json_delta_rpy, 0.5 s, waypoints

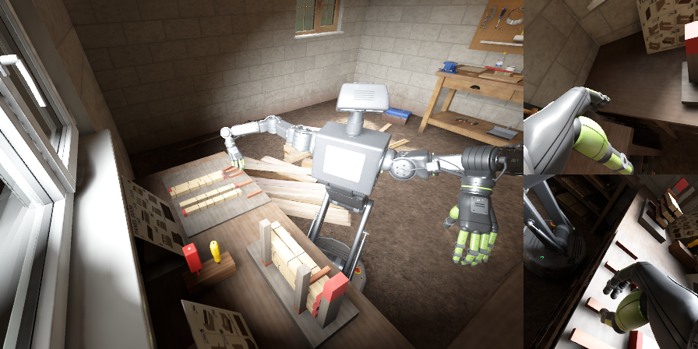R 67 -615 65, 0 0 -100, 42 91 0, 22, tips 15 28 124, 24 65 125, 6 66 126, -10 40 66, -22 39 59. L 384 381 362, 0 0 -100, -97 -26 0, 96, tips 15 12 123, 21 -106 124, 4 -106 125, -13 -107 122, -28 -104 102. Base. Camera 996 199 896, -66 -46 -59, -55 83 -3

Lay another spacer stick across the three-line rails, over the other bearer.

{"right": {"position": {"x": 0.0, "y": -0.5, "z": -35.5}, "rotation": {"roll": -0.5, "pitch": -0.2, "yaw": -0.3}, "grip": 0.24, "thumb": {"thumb_x": -0.8, "thumb_y": 0.5, "thumb_z": 0.1}, "middle": {"middle_x": 0.0, "middle_y": -0.8, "middle_z": 0.1}, "ring": {"ring_x": 0.0, "ring_y": -0.1, "ring_z": 0.0}, "little": {"little_x": 0.2, "little_y": 0.0, "little_z": 0.0}}, "left": {"position": {"x": 0.2, "y": -0.2, "z": 0.0}, "rotation": {"roll": 0.0, "pitch": 0.1, "yaw": 0.0}}, "base": {"forward": 0.1, "left": 0.2, "turn_left": 0.0}}
